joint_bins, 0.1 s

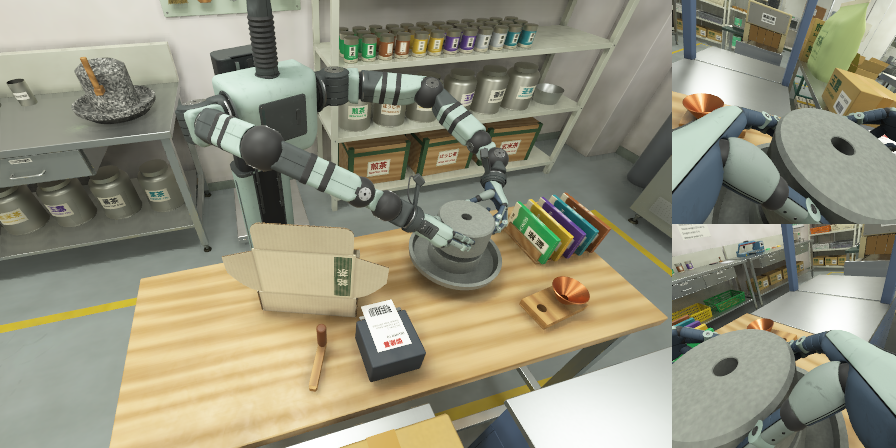R joints 103 -4 50 65 3 6 17, 636 183 163, -1 83 -55, 100 -2 -5, 81, tips 10 -18 100, 20 92 103, 5 90 105, -9 34 55. L joints 91 55 63 63 -5 -43 -16, 639 282 159, -3 -91 -42, -100 0 5, 81, tips 10 20 99, 20 -91 104, 5 -90 105, -8 -34 55. Torso joints 709. Base. Camera 949 -404 747, -59 43 -68, 58 81 0

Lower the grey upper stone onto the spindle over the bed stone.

127 127 127 127 129 129 128 255 129 129 128 128 128 128 128 128 128 128 128 128 126 127 128 127 126 128 128 255 128 128 128 128 128 128 128 128 128 128 128 128 128 128 128 128
